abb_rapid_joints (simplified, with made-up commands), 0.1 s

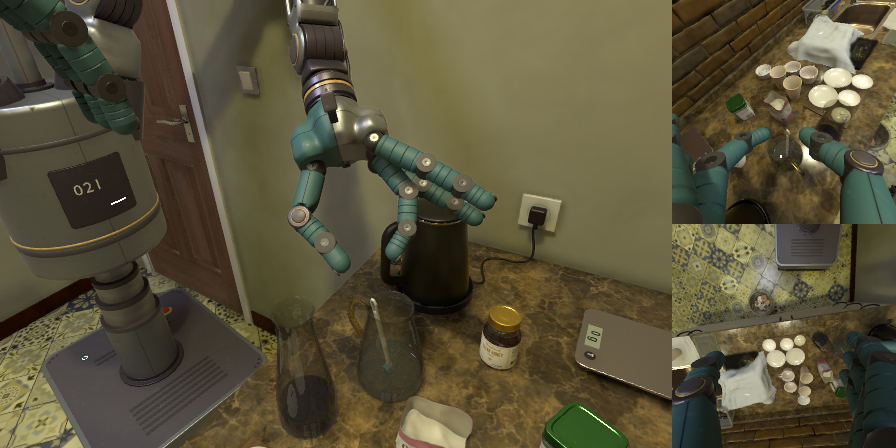R joints 13 29 28 94 -35 69 -62, 685 -195 492, 0 0 -100, 0 100 0, 202, tips 0 -119 232, 37 116 235, 0 116 235, -37 116 235. L joints 24 47 16 108 -44 -12 64, 844 140 259, 62 -42 -66, -68 -71 -18, 49, tips 0 41 232, 37 -165 206, 0 -37 234, -37 -165 206. Torso joints 203. Camera 1155 -222 581, -61 61 -50, 73 68 -7
T_ROB_R: MoveAbsJ [12.9,28.6,27.9,93.7,-35.1,69.4,-62.2], v10, fine, tool0;
T_ROB_R: g_MoveTo 201.7;
T_ROB_R: Set_thumb [0.0,-119.0,232.1];
T_ROB_R: Set_index [36.8,116.3,234.7];
T_ROB_R: Set_middle [0.0,116.3,234.7];
T_ROB_R: Set_ring [-36.8,116.3,234.7];
T_ROB_L: MoveAbsJ [24.3,46.8,16.3,108.1,-43.7,-12.2,63.5], v10, fine, tool0;
T_ROB_L: g_MoveTo 49.3;
T_ROB_L: Set_thumb [0.0,40.6,231.7];
T_ROB_L: Set_index [36.8,-164.5,206.1];
T_ROB_L: Set_middle [0.0,-36.9,234.5];
T_ROB_L: Set_ring [-36.8,-164.5,206.2];
Set_torso [203.2];

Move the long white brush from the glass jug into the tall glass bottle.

T_ROB_R: MoveAbsJ [12.9,28.7,27.9,93.6,-35.1,69.4,-62.3], v10, fine, tool0;
T_ROB_L: MoveAbsJ [23.5,48.4,15.3,107.1,-43.1,-13.0,62.9], v80, fine, tool0;
T_ROB_L: g_MoveTo 41.2;
T_ROB_L: Set_thumb [0.0,37.6,231.7];
T_ROB_L: Set_index [36.9,-164.7,205.5];
T_ROB_L: Set_middle [0.0,-35.9,234.5];
T_ROB_L: Set_ring [-36.9,-164.7,205.6];
